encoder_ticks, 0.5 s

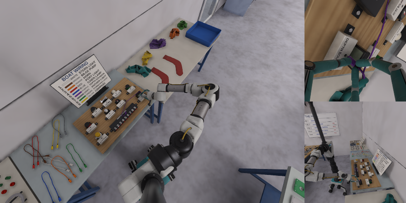R joints 79 75 -106 106 -137 22 -134, 593 -320 65, 71 22 -67, 64 18 74, 9, tips 0 -15 200, 7 4 199, -9 5 199. Torso joints 448. Base. Camera 30 -49 1101, 38 -27 -89, -59 -81 0
2952,2905,837,3259,490,2300,521,9,0,-15,200,7,4,199,-9,5,199,448,0,0,2048

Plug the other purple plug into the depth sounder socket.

2943,2902,839,3256,480,2299,531,0,0,-15,200,-1,1,196,-1,2,197,447,0,0,2048
